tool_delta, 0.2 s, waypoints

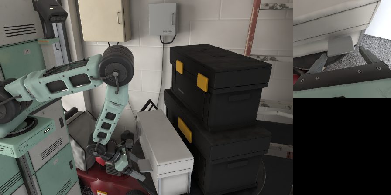R -52 636 697, 69 71 16, 22 0 -97, 102. Camera 1523, -1 40 92, 100 3 0

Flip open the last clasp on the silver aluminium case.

R531489459500500500500
